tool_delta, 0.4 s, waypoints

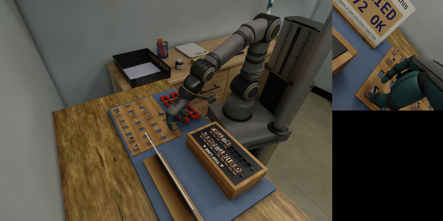R 28 490 487, 1 100 0, -88 1 -48, 10, tips 19 20 105, 18 58 105, 4 28 69. Base. Camera 550, -1 65 76, 100 1 0

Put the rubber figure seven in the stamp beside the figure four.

R499500519500500500500t501500500i500501500m500500500 B500500500
